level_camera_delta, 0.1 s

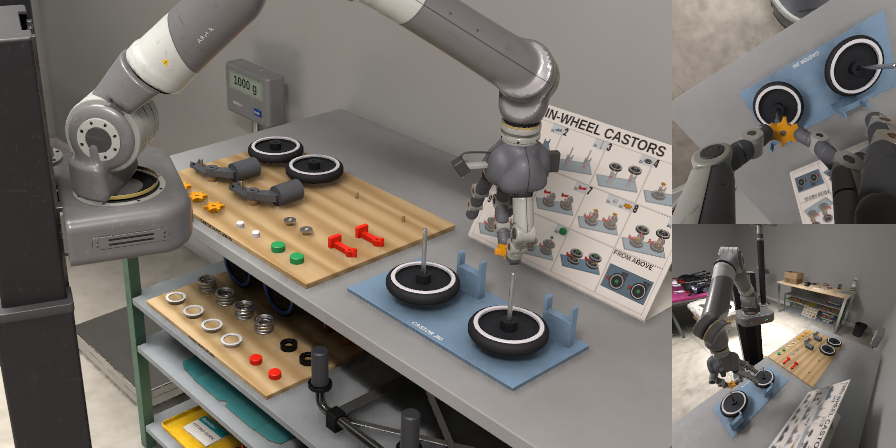R 276 711 1373, -1 100 1, -14 -1 99, 27, tips 0 -27 176, 30 110 168, 0 23 178, -30 110 168. Base. Camera 907, 0 44 90, 100 0 0

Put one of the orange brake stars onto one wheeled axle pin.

R508511492500500499485t500504499i500498501m500495498r500498501 B500500500
